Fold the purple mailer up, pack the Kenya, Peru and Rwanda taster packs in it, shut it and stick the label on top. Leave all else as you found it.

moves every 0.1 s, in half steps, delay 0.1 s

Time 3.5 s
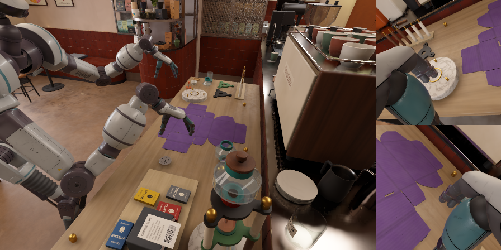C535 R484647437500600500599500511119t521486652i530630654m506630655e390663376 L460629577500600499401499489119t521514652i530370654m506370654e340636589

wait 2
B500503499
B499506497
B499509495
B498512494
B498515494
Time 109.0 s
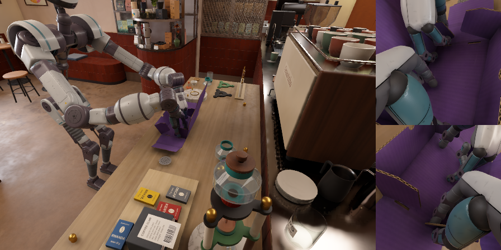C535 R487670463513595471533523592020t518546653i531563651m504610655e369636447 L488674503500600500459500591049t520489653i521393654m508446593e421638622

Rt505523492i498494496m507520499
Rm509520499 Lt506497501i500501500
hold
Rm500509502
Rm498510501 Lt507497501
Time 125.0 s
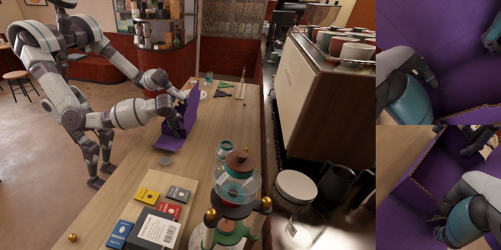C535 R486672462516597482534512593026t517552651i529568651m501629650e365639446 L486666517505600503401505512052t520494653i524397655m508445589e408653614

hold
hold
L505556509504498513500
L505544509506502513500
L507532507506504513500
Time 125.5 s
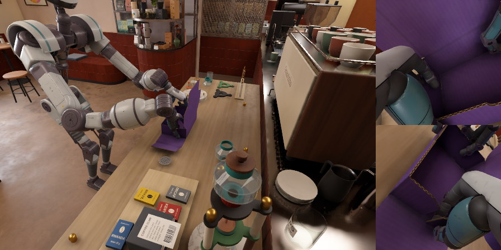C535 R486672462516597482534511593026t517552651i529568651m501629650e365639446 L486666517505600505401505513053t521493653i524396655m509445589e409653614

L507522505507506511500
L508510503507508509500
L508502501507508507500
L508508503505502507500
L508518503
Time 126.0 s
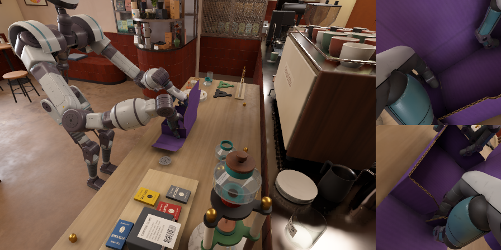C535 R486672462516597482533511594026t518552651i529568651m501628650e365639446 L486665517503600509402501520051t521492653i523396655m509446591e411651614

L507528505501496504500
L507538505
L505548505501496504500
L505558507501496504500
L505568507
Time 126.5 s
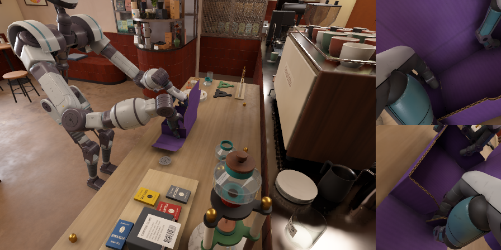C535 R486672462516597482533512593026t518552651i529568651m501629650e365639446 L487666517506600508402504519051t520493653i523397655m509446591e410652615

R500542500 L505576509503496508500e487514508
L505576509
hold
hold
L505560507502500516500
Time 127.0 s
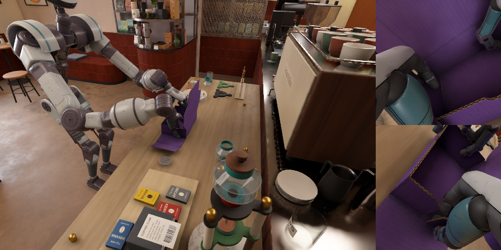C535 R485672463516597482534512593026t517552651i529568651m501629650e365639446 L487666517509599508402507519052t520494653i523398655m509445590e409652616

L505544505502502516500
L506530503502502514500
L506514501503502512500
L506500501503502510500
L506488499501504508500
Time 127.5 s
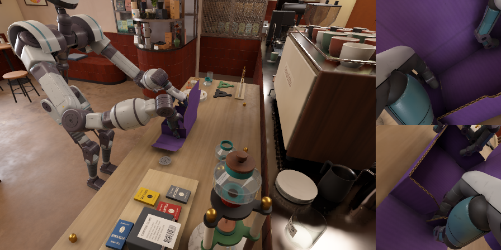C535 R486672463516597482533511594026t518552651i529568651m501628650e365639446 L486666517505599509402503522051t521492653i523396655m509445591e410652615

L506486499
hold
hold
hold
L506510499510492501500
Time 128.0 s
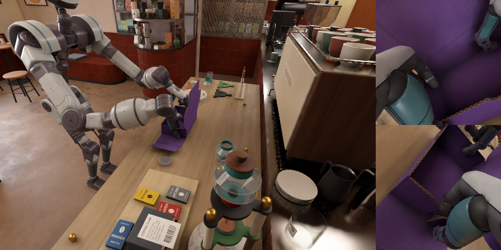C535 R486672462516597482533512594026t518552651i529568651m501629650e365639446 L486663517504600509403501523051t521492653i523396655m508446591e411650615

L506512499518486500500
L506518497518486500500
L506524501512490501500
L505528505506492503500
L507530507
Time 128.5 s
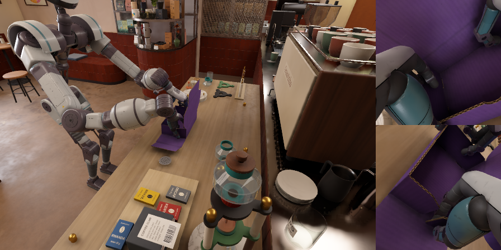C535 R486672462516597482533511594026t518552651i529568651m501629650e365639446 L486665516503598519401500516051t520492653i523396655m508446591e413649609

L509532507
L507536507
L507546507
L507556507502498502500e491512511
L507566509e488514513
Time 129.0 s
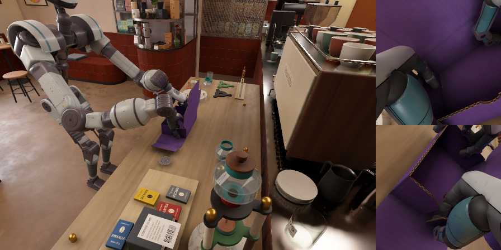C535 R486672462516597482534512593026t517552651i529568651m501629650e365639446 L486666516507598519401504516051t520493653i523398655m509446591e412649610

L507574509e487516510
L507574509
hold
hold
L507560511500498518500
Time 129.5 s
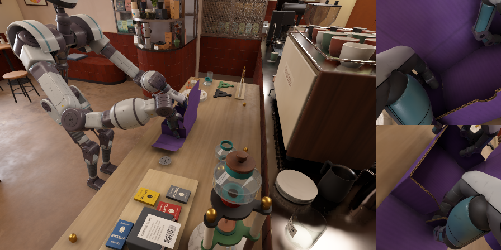C535 R485672463516597482534512593026t517552651i529568651m500629650e365639446 L486667516511598519402508516052t519494652i523398655m509445592e412650611

L507546511498500520500
L507532509498502520500
L507520509498502518500
L505508509496502516500
L503498508493504511500
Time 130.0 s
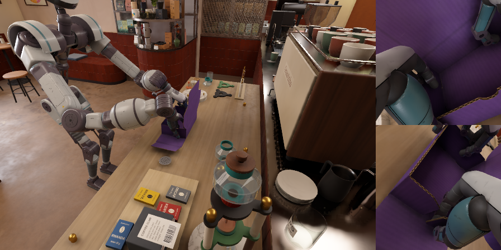C535 R486673462516597483533511594026t518552651i529568651m501629650e365639446 L486666517507598517402503519051t521492653i523396655m508445592e412650612

L499492506489508507500
L495490505488510503500t501498500i499501500
L498494504t501502500i499496500
L500504502498502502500t500502500m500500502
Lt500503501i499495500
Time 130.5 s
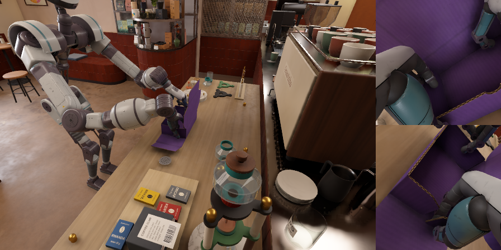C535 R486672463516597482533512594026t518552651i529568651m501629650e365639446 L485663517506599509403503524051t522491653i522394655m508446591e411651616

Lt500502500i499495499
Lt500501500i498495499
R504504499500500500500 L504504499
L506504499500500500500
Rm503492505 L504504499i499498500
Rm501495504
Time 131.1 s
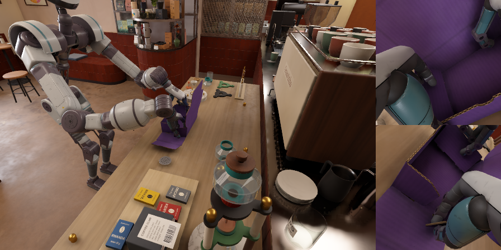C535 R487672462518597484533509594024t517553651i529567651m504629652e364640446 L485663517506599510403503525056t521493653i521389654m508446593e411651616

Rt506515494m500498504 Li500500501
R498512500m501497504 Li500502500
Rm501496504 Li500502500
Rm501497503 Li500503500
hold
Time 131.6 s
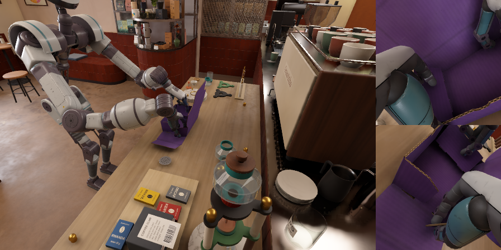C535 R487671463518597485533509594023t517553651i530567651m505626658e364639446 L485663517506599509403503525056t521494653i521389654m508446593e411651616

R496528498491500509500 Li500503501
R494544499486500514500 L502508502
R494550499484500514500m500502498 L504510500
R494550497486502514500m502504497
Rm504506497
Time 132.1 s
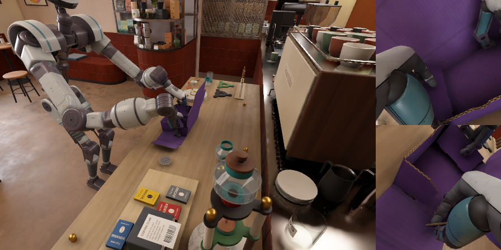C535 R486672463516597484533510594023t517553651i529568651m502626654e365639446 L485663518506599509403504525055t521493653i521391655m508446593e410651616

Rm508506499 Li500501499
Rm510501503
Rm510492505
L504504500
R494544501 L504502500
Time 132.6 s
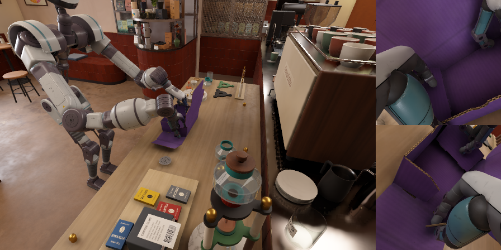C535 R487672463516597484534510593023t517553651i529567651m505627654e365639446 L485664518506599509403503525054t521493653i521392654m508446593e410651616

L504502500i500499500
hold
hold
R492548497488496513500 L512510501503506494500
R492548497491496511500 L518518504505514489500
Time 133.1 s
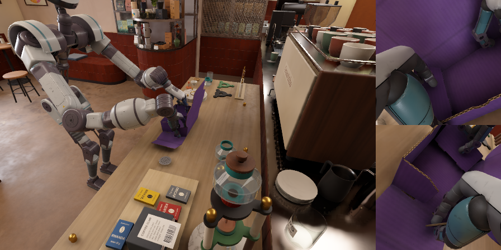C535 R487672463516597484535509593023t517553651i529567651m505627654e365639446 L485663518507599510404505526054t521493653i522392654m508446593e410651617

R492550497493496511500 L517528506517514492500
R492550497493494511500 L515532506528510499500
R492550497495494511500 L518534504535504506500i499499500
R495550495 L519538508537496513500t500497501
R494550497490496513500 L518536514528488516500
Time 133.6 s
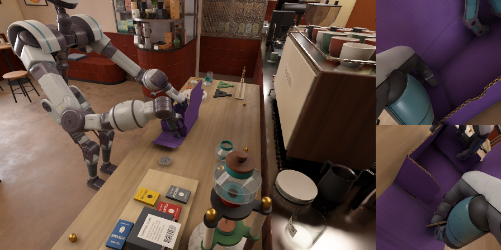C535 R486673463519598489534504594023t517554650i529567651m506628655e363641446 L487667519511595530406500535059t520497652i524390654m508446593e415647614

L520534521518482514500t502494501i497500501
L519532523513482510500t503492501i496502501
Lt503493501i495505501
hold
R499546492486500512500 Lt503496501i495506500
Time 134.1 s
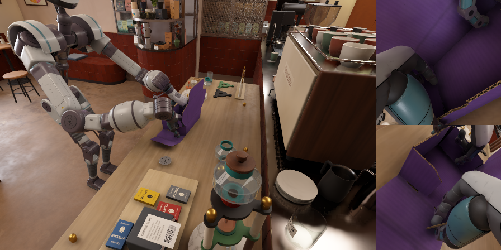C535 R486673464519598491533503594024t516554650i529567651m510632654e363641447 L488669521506593537405494531057t520493653i524387655m508446593e416645611

Li494507499
R499546494 Li494508499
Lt504495500i494509499
R499548494484500512500 L510514513500494504500i494510500
R499552496482500514500 L510506513490498503500i494511500
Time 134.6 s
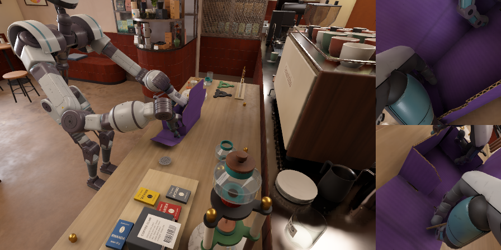C535 R486673463518598491533503594025t516554650i529567651m510632654e364641447 L488669521506593536405494532056t521493653i523387654m508446593e416646612

R499554496480500516500 L510494513480504500500i494511500
R498558498478500515500 L513486512472510499500i495509500e487512553
L517486510470512500500t500499500i497505500
R499560496m494494504 L520492504471512503500t499502500i497501500
Rm491491505 L522498501479510504500t498502500i497498500
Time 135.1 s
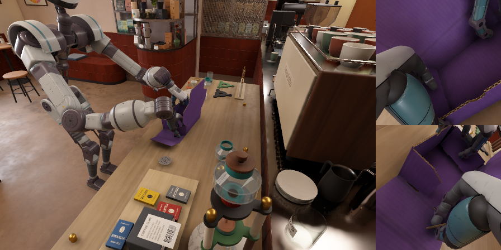C535 R486673464518598489533504594024t516554650i530567651m509631653e364640447 L490665522510599513409504542049t525491654i520398655m508446593e412649624

Rm490491505 L523504497489508505500t497501500i497497499
Rm490491505 L521506496496504503500t497500500i497496499
Rm491491505 Lt497500500i497496499
Rm492491505 Li497496499
Rm497491505 Li498496499
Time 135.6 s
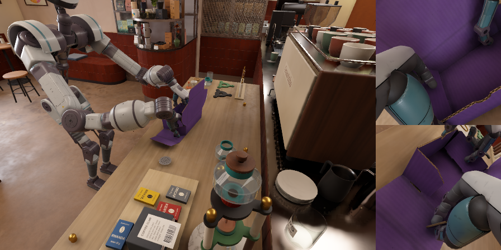C535 R485673464518598490530504595024t516554650i529567651m497629655e364640447 L492664522509599507411505545054t521494653i520393655m508446593e412649625

hold
Lt499499499i499497499
R501558490482506516500 Li499498500
Li500499500
hold
